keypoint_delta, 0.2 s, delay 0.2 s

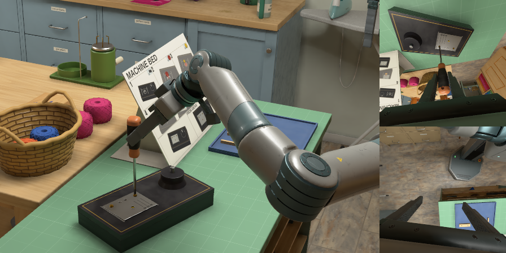R 596 548 1866, 0 100 0, -56 0 -83, 128. L -99 626 1284, -60 75 29, -43 0 -90, 33. Base. Camera 843, 1 42 91, 100 -3 0

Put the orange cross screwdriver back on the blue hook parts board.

R501500499499499501499499501 L494459548529511535498505477 B500500500
